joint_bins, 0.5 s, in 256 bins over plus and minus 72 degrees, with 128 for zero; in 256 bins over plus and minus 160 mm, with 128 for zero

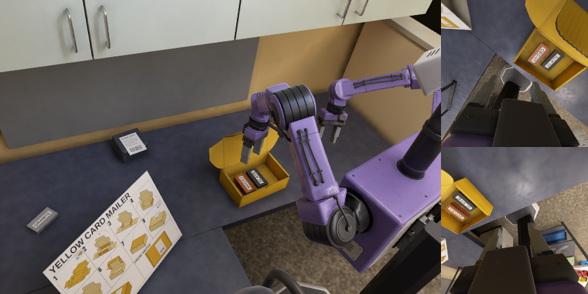R joints 128 54 37 113 -38 -77 87, 422 -234 236, -20 18 -96, -46 -88 -7, 56. L joints 136 -2 26 93 -7 -69 74, 485 108 263, -12 15 -98, 28 -94 -18, 73. Torso joints 806. Base. Camera -123 793 1188, 53 -47 -71, -57 -81 11

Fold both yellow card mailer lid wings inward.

115 111 130 94 164 129 156 171 113 130 115 94 165 89 172 198 128 128 128 128
